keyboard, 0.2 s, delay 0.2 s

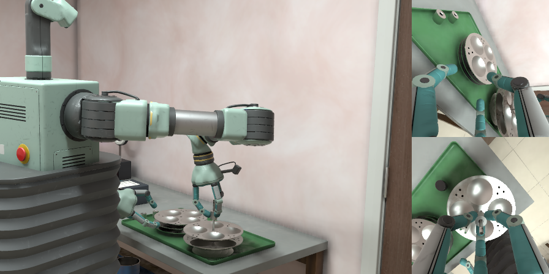R 34 469 1586, 20 98 -2, -55 10 -83, 16, tips 0 -14 146, 15 8 146, -14 9 146. L -166 508 1700, 69 43 59, 32 -90 28, 72, tips 0 22 147, 47 -28 147, -47 -27 146. Base. Camera 594, 0 15 99, 100 -2 0

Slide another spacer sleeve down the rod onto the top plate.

R> a1 f4 s1 x15
